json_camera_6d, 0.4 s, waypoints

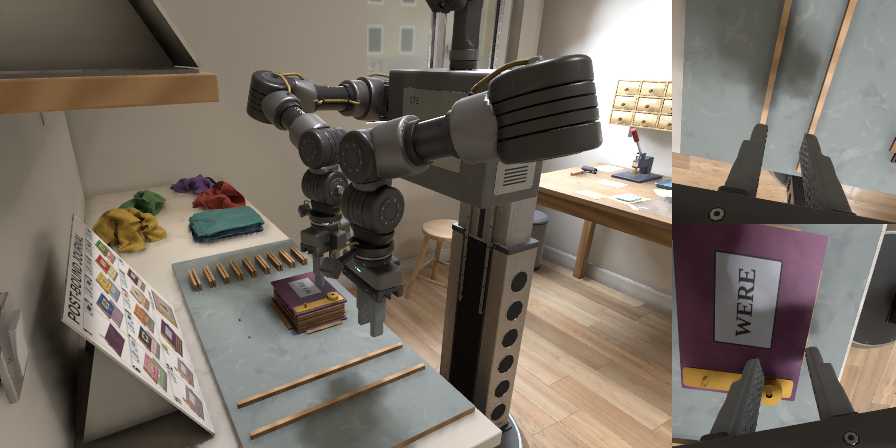R -20 116 956, 1 93 36, 65 -28 70, 37. L 58 166 725, 1 93 36, -47 -32 83, 29. Base. Camera 1371, -1 -93 -36
{"right": {"position": [-0.020, 0.116, 0.956], "rotation": [-0.758, -0.225, 0.612, 0.652, -0.282, 0.704], "gripper": 0.037}, "left": {"position": [0.058, 0.166, 0.725], "rotation": [-0.884, 0.182, -0.431, -0.468, -0.316, 0.826], "gripper": 0.029}, "base": [0.000, 0.000, 0.000]}

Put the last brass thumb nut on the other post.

{"right": {"position": [-0.038, 0.098, 1.008], "rotation": [-0.962, -0.083, 0.259, 0.272, -0.352, 0.896], "gripper": 0.037}, "left": {"position": [0.058, 0.165, 0.725], "rotation": [-0.884, 0.182, -0.431, -0.468, -0.316, 0.826], "gripper": 0.029}, "base": [0.000, 0.000, 0.000]}
